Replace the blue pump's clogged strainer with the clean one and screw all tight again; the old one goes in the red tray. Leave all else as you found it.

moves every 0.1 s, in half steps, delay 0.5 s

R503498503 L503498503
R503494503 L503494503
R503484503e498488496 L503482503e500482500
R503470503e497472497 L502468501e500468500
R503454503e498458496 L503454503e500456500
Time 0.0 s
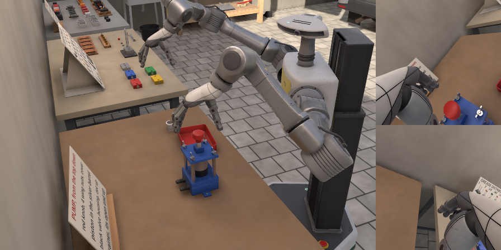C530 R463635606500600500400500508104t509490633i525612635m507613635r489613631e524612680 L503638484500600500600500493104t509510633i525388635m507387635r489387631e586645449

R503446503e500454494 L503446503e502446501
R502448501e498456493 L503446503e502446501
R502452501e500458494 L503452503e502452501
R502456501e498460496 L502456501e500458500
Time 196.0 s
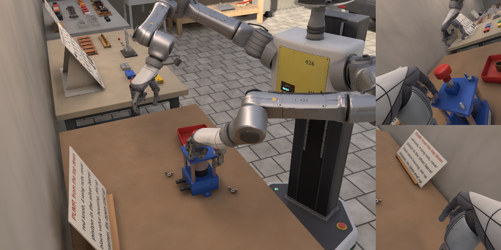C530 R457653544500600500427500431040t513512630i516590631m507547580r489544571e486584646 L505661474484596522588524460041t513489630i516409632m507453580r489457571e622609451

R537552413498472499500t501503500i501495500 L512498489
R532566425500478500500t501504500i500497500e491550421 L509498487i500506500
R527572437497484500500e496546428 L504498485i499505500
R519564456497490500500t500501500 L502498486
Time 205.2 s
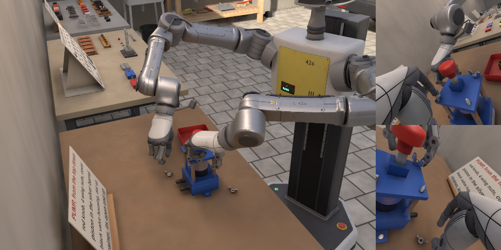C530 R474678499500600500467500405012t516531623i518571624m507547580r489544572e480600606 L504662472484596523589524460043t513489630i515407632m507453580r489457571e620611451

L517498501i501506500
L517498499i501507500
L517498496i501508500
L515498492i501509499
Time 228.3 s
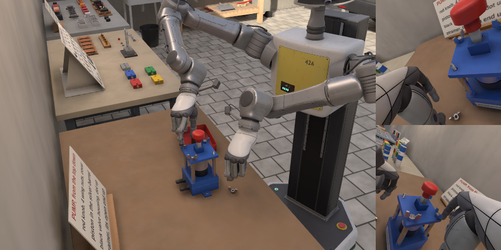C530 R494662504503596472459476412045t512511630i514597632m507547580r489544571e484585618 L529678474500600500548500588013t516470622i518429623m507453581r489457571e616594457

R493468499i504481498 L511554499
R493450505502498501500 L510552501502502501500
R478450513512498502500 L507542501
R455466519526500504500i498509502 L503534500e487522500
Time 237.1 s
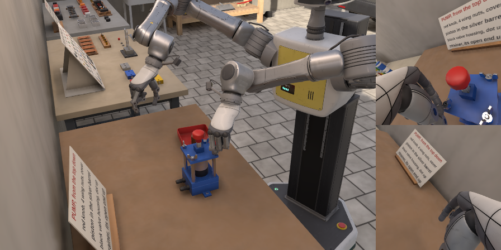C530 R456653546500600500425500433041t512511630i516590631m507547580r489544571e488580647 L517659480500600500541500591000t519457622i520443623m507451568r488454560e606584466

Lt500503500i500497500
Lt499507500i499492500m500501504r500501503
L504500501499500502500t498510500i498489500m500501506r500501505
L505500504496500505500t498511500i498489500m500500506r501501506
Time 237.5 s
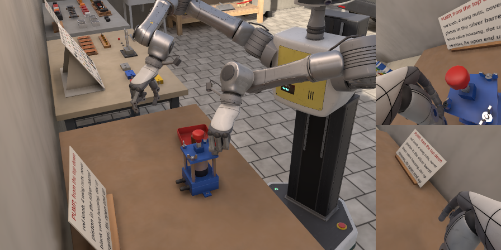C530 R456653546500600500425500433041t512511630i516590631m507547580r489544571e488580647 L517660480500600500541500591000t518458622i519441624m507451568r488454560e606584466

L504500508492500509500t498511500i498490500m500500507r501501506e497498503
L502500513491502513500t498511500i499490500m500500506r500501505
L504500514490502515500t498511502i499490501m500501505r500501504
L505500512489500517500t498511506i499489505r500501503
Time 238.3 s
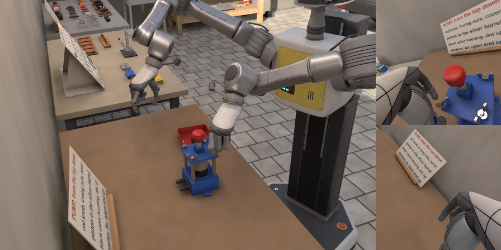C530 R456653546500600500425500433041t512511630i516590631m507547580r489544571e488580647 L516660482492600495542508591024t515477622i517422623m507453578r489456569e606584466

L501500514t500501500
L498500514
L500500513
L501500514
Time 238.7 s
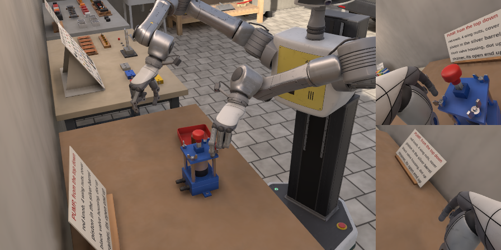C530 R456653546500600500425500433041t512511630i516590631m507547580r489544571e488580647 L516661484480597486541521589041t513488630i516409631m507453580r489457571e605585466

L500498513
L501498508
hold
Li500502500
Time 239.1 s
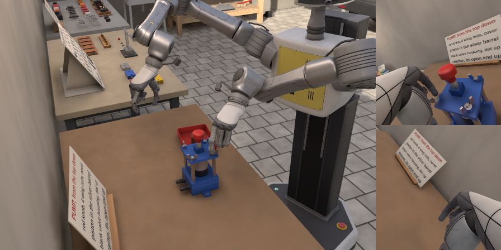C530 R456653546500600500425500433041t512511630i516590631m507547580r489544571e488580647 L516661487477596484540524589042t513489630i516409631m507453580r489457571e603586466

hold
hold
L500498506500502500500i500503500e493498505
L498498512e489494509
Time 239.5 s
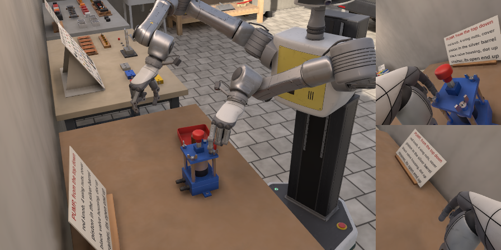C530 R456653546500600500425500433041t512511630i516590631m507547580r489544571e488580647 L515661489477596484540524589042t512489630i516408632m507453580r489457571e601586467

L501500514e488500508
L504500514i500504500
L506498515i501506500
L508498515
L514498512i501508499
L516498509
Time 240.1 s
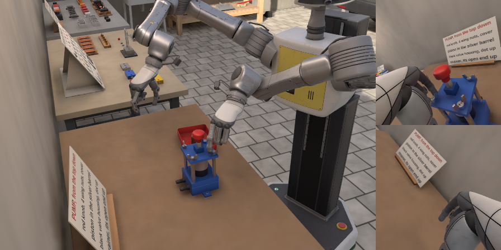C530 R456653546500600500425500433041t512511630i516590631m507547580r489544571e488580647 L514661491477596484540524588043t512489630i516407632m507453580r489457571e601585468

L519498506i500506499
L517498501
L517498499i499502500
L518500497
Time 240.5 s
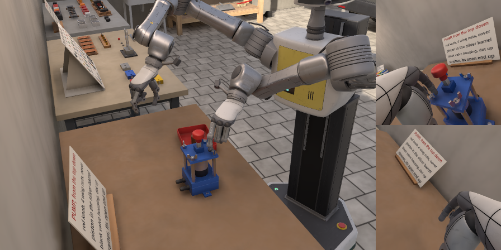C530 R456653546500600500425500433041t512511630i516590631m507547580r489544571e488580647 L515661493477596484540524588043t512489630i517407632m507453580r489457571e599585469

L516500493i499500501
L515500489i499498501
L513500488i499497501
L510500485i499497500
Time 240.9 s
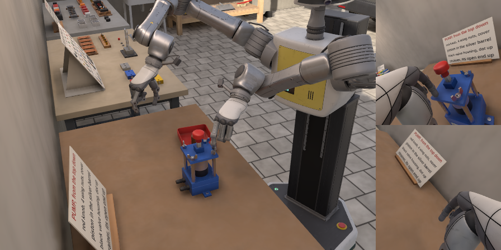C530 R456653546500600500425500433041t512511630i516590631m507547580r489544571e488580647 L518661494477596484541524588040t512489630i517413631m507453580r489457571e600585469

L507498485i499497500
L502498486i498496500
L499498486i498495500
L496498486
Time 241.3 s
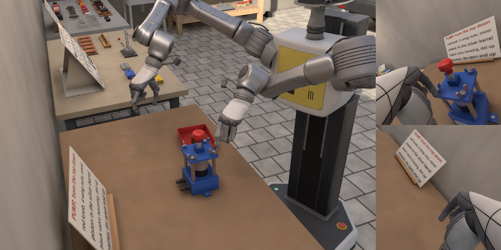C530 R456653546500600500425500433041t512511630i516590631m507547580r489544571e488580647 L521661493477596484541524588040t512489630i517413632m507453580r489457571e603585467

L493498489i500495499
L491498492i500495499e495500503
L488498495e492496506
L487498497i501495500e490502505
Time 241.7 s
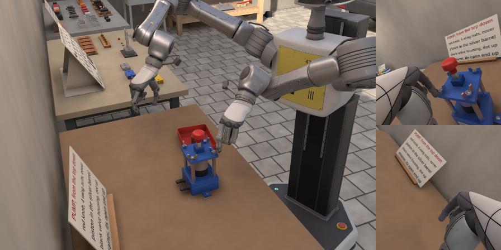C530 R456653546500600500425500433041t512511630i516590631m507547580r489544571e488580647 L521661490478596484541524588040t512489630i516412632m507453580r489457571e605585466

L487498500
L488498505
L489498509
L490498512i502499501
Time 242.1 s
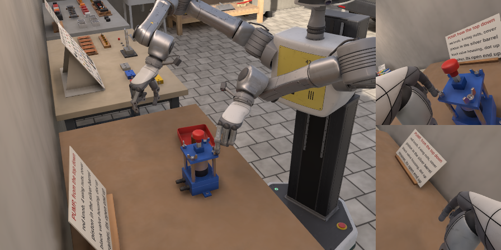C530 R456653546500600500425500433041t512511630i516590631m507547580r489544571e488580647 L519661488478596484540524588041t512489630i515410631m507453580r489457571e605586466

L491498513i502501501
L496498515i502503501
L500498516i502505500
L501498517i502506500
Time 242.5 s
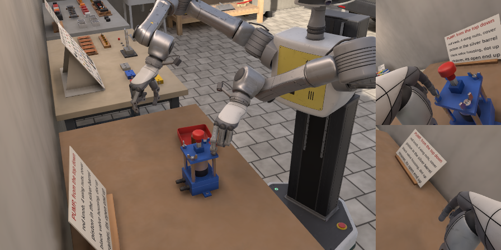C530 R456653546500600500425500433041t512511630i516590631m507547580r489544571e488580647 L517661488478596484540524588043t512489630i515406631m507453580r489457571e603586467

L506500518i502507500
L510500516i501507500
L512498513i500508500
L515498510i500508500
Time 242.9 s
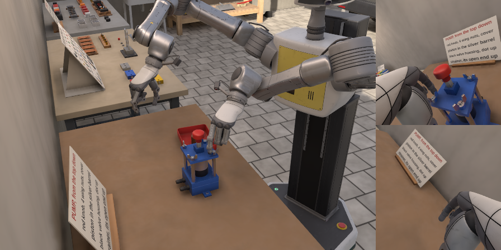C530 R456653546500600500425500433041t512511630i516590631m507547580r489544571e488580647 L515661490477596484540524589044t512489630i516404632m507453580r489457571e601586468

L518498507i499507500
L519498503
L518498500
L518500497
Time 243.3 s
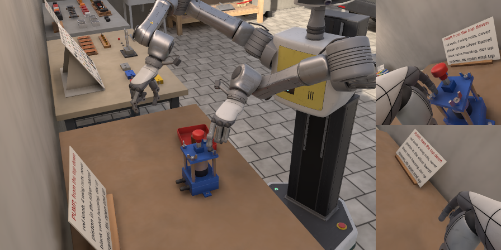C530 R456653546500600500425500433041t512511630i516590631m507547580r489544571e488580647 L515661493477596484540524588043t512489630i518406632m507453580r489457571e599586469

L516500493i498500499
L515500489i498499499e510498495
L512500486i498497499
L509498487
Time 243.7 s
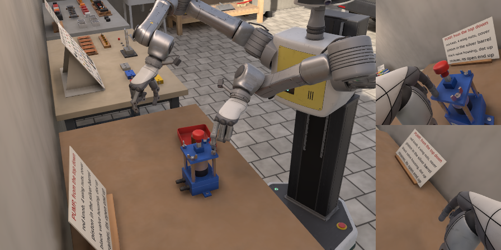C530 R456653546500600500425500433041t512511630i516590631m507547580r489544571e488580647 L518661494477596484541524588040t512489630i517413632m507453580r489457571e600585469

L507498485i499496500
L504498485i499495500
L499500486i499495501
L496500489i499495501
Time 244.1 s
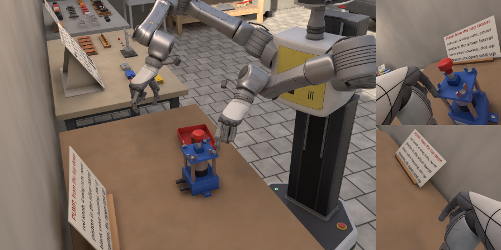C530 R456653546500600500425500433041t512511630i516590631m507547580r489544571e488580647 L521661493477596484541524588039t512489630i516414631m507453580r489457571e603585467

L498498493i500495501
L501498496i500495500
hold
hold
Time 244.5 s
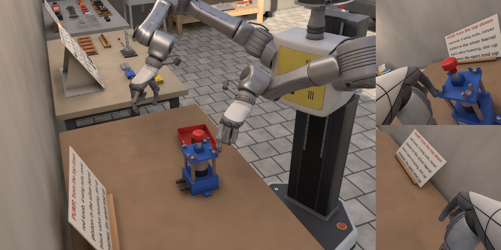C530 R456653546500600500425500433041t512511630i516590631m507547580r489544571e488580647 L521661490477596484541524588040t512489630i516412631m507453580r489457571e605585466

hold
L497498497i501497500
L491498495
L488498495
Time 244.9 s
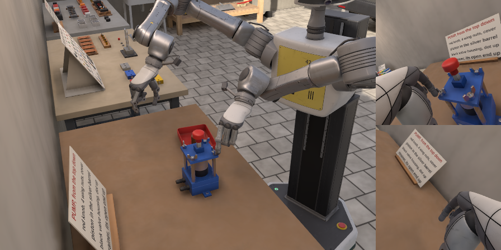C530 R456653546500600500425500433041t512511630i516590631m507547580r489544571e488580647 L521661489477596484540524588042t512489630i515410632m507453580r489457571e605585465

L488498498
L489498501
L486500504i501498500
L488500508
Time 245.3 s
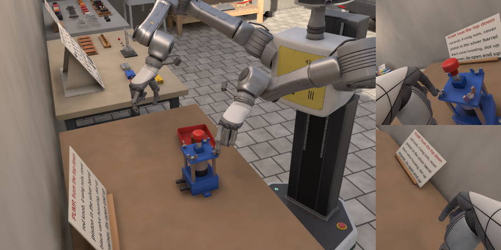C530 R456653546500600500425500433041t512511630i516590631m507547580r489544571e488580647 L520661488477596484540524588042t512489630i516409632m507453580r489457571e605586465

L490498512
L492498512i502501500
L496498515i502503500
L499498517i502504500e488494511
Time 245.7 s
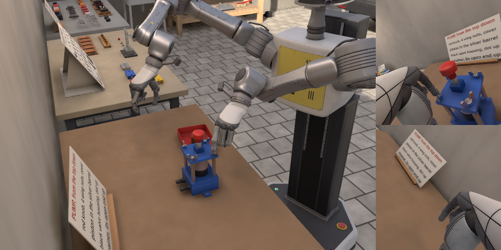C530 R456653546500600500425500433041t512511630i516590631m507547580r489544571e488580647 L517661488478596484540524589042t512489630i516408631m507453580r489457571e604586466

L503498518i501505500e488496511
L507498516i501506500
L511500515i501507500
L514500512i500508500
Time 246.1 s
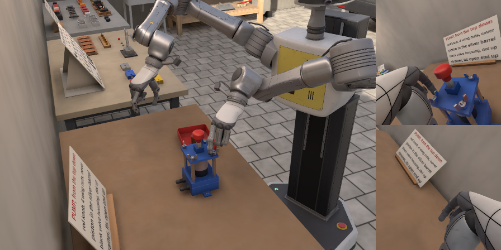C530 R456653546500600500425500433041t512511630i516590631m507547580r489544571e488580647 L515661490478596484540524589044t512489630i516405631m507453580r489457571e601586467

L515500510i500508500
L518498507i499507500
L519498503
L520500498
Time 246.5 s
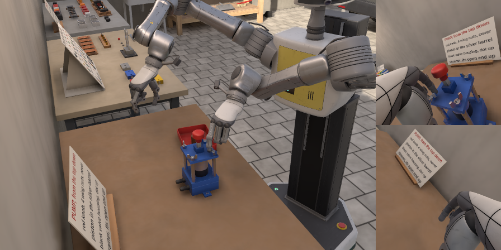C530 R456653546500600500425500433041t512511630i516590631m507547580r489544571e488580647 L515661493477596484540524588044t512489630i517405631m507453580r489457571e599585469

L520500496
L516500493i499500499
L513500490i498499499
L512500489i498497500
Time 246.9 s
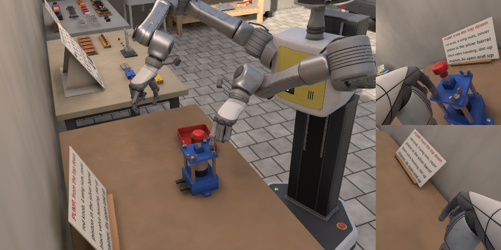C530 R456653546500600500425500433041t512511630i516590631m507547580r489544571e488580647 L517661494477596484541524588040t512489630i517412632m507453580r489457571e600585469

L510498488
L507498485i499496500
L503500484i499496500
L499500486i499495500
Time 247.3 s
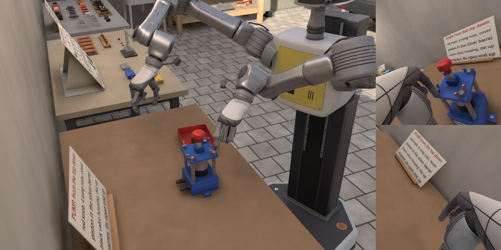C530 R456653546500600500425500433041t512511630i516590631m507547580r489544571e488580647 L520661493477596484541524588039t512489630i517414631m507453580r489457571e602585468

L496498486i499495500e500500500
L493498489i499495500e497498503
L491498492i500495500
L488498495i500495500
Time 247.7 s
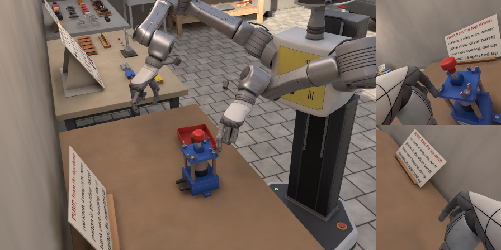C530 R456653546500600500425500433041t512511630i516590631m507547580r489544571e488580647 L521662491477596484541524588040t512489630i516413631m507453580r489457571e604585466

L487498497
L487498500
L488498505
L489498509i502497501
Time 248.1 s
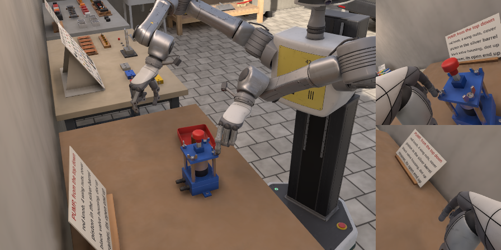C530 R456653546500600500425500433041t512511630i516590631m507547580r489544571e488580647 L520662488478596484540524588041t512489630i515411631m507453580r489457571e605585466

L490498512i502498501
L491498513i503500501
L494498516i502502500
L499498517i502504500
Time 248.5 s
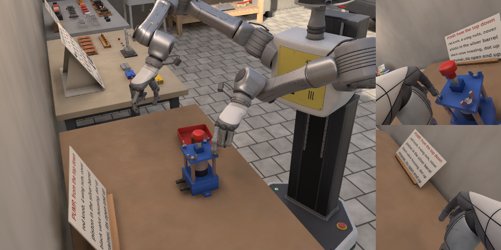C530 R456653546500600500425500433041t512511630i516590631m507547580r489544571e488580647 L517662488478596484540524589042t512489630i515408631m507453580r489457571e604586466

L501498517i502505500
L506498515i501506500
L510498516i501507500
L512498513i500508499
